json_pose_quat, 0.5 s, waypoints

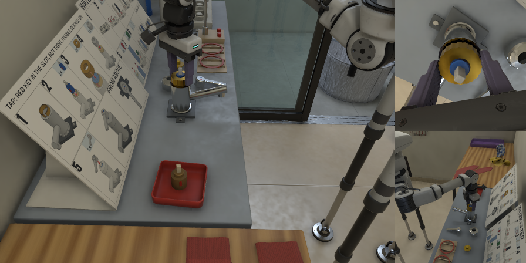R 693 166 111, 0 -1 -100, 91 -41 0, 50. Camera 383 856 575, 27 -70 -66, -93 -36 1
{"arm": {"position": [0.693, 0.166, 0.111], "rotation": [0.001, 0.840, 0.542, -0.003], "gripper": 0.050}}

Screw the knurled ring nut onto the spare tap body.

{"arm": {"position": [0.693, 0.168, 0.110], "rotation": [0.000, 1.000, 0.011, -0.004], "gripper": 0.037}}
